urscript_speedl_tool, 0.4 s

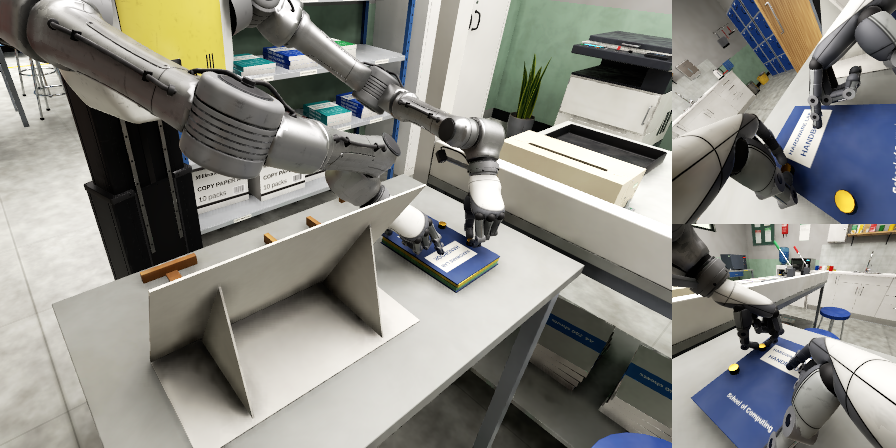R 198 527 757, 29 85 44, 81 2 -59, 75, tips 8 -12 132, 16 110 135, 7 47 81, -11 43 72. L 326 533 764, 1 100 -4, -4 4 100, 4, tips 17 -35 122, 19 -62 122, 7 -48 68, -11 -46 60. Base. Camera 565, 2 55 84, 100 -4 0

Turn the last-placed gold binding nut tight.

speedl(in_tool([0.000, 0.000, 0.000, 0.00, 0.00, 0.00]), a=5) # right
rq_move(108) # right
set_thumb([0.000, 0.000, 0.000]) # right
set_index([0.000, 0.000, 0.000]) # right
set_middle([0.000, 0.000, 0.000]) # right
set_ring([0.000, 0.000, 0.000]) # right
speedl(in_tool([-0.001, 0.000, 0.001, -0.01, 0.00, -0.28]), a=5) # left
rq_move(229) # left
set_thumb([-0.003, 0.012, 0.000]) # left
set_index([-0.004, -0.014, 0.001]) # left
set_middle([0.000, 0.000, 0.004]) # left
set_ring([0.000, 0.001, 0.004]) # left
set_base([0.000, 0.000, 0.000])
